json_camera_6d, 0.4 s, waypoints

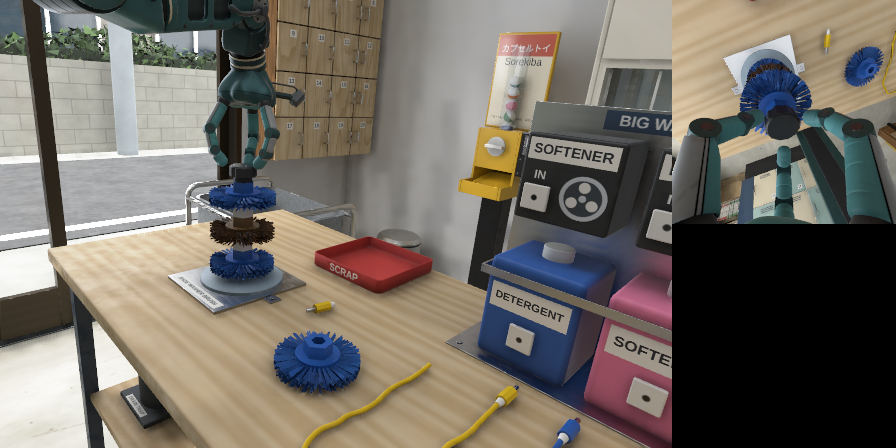R -159 -110 778, -9 99 8, -5 7 -100, 53, tips 0 -36 152, 30 17 152, -30 17 152. Base. Camera 366, 7 -95 -30
{"arm": {"position": [-0.159, -0.110, 0.778], "rotation": [0.995, 0.089, -0.043, -0.049, 0.072, -0.996], "gripper": 0.053, "thumb": [0.000, -0.036, 0.152], "index": [0.030, 0.017, 0.152], "middle": [-0.030, 0.017, 0.152]}, "base": [0.000, 0.000, 0.000]}

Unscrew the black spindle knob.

{"arm": {"position": [-0.160, -0.099, 0.781], "rotation": [0.955, 0.153, -0.254, -0.264, 0.051, -0.963], "gripper": 0.058, "thumb": [0.000, -0.037, 0.152], "index": [0.032, 0.019, 0.152], "middle": [-0.032, 0.019, 0.152]}, "base": [0.000, 0.000, 0.000]}
